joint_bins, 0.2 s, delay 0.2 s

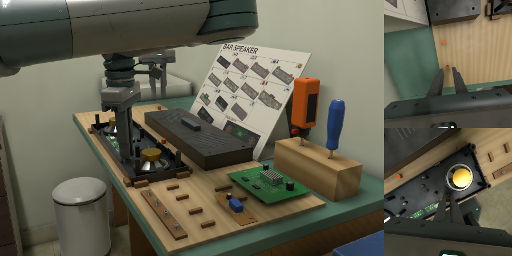R joints 99 32 -105 133 -92 79 147, 428 -112 840, 1 -2 -100, -72 -70 1, 12. L joints 91 34 -91 67 91 -89 -65, 748 296 868, 0 0 -100, -99 14 0, 27. Torso joints 610. Base. Camera 97 -878 1167, 54 78 -31, 82 -57 -1

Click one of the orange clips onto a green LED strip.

128 128 128 128 128 128 128 0 128 128 128 127 128 128 128 53 128 128 128 128
